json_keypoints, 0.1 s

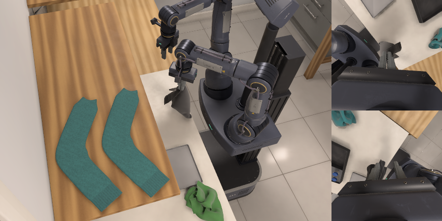R 336 -217 292, 0 0 -100, -82 -57 0, 40. L 337 -8 291, 0 0 -100, 77 -64 0, 3. Base. Camera 724 866 1466, -20 -54 -82, -95 30 3
{"right": {"points": [336.5, -217.2, 412.3, 360.9, -200.0, 292.3, 311.6, -234.4, 292.4]}, "left": {"points": [336.6, -8.2, 411.1, 345.3, -15.6, 291.1, 327.7, -0.9, 291.1]}, "base": [0.0, 0.0, 0.000]}

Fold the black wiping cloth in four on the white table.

{"right": {"points": [336.4, -228.7, 415.6, 361.0, -211.5, 295.6, 311.7, -246.0, 295.7]}, "left": {"points": [339.8, -11.8, 417.5, 349.3, -19.9, 297.5, 330.1, -3.7, 297.5]}}
